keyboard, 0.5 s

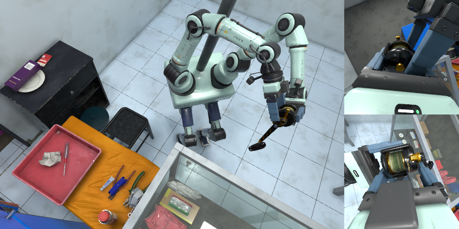R 424 710 400, 32 67 -67, -61 -40 -68, 87. L 442 707 385, -61 -40 -69, -77 50 39, 76. Camera 1158, 4 88 47, 100 -4 0

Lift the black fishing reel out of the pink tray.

R> a10 r23 w21 x1 L> x39
